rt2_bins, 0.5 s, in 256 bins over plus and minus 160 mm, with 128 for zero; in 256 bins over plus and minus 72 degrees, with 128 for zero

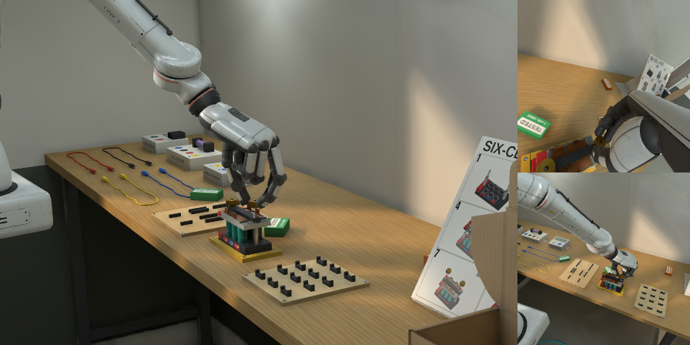R 511 -338 121, 2 0 -100, 62 -78 1, 17, tips 22 49 176, 33 87 178, 8 86 178, -15 61 79, -31 60 72. Camera -331 -1728 567, 51 83 -24, 85 -53 -3

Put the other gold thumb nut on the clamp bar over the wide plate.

0 125 126 125 128 129 128 251 128 128 128 128 128 128 128 128 128 128 128 128 128 128 128
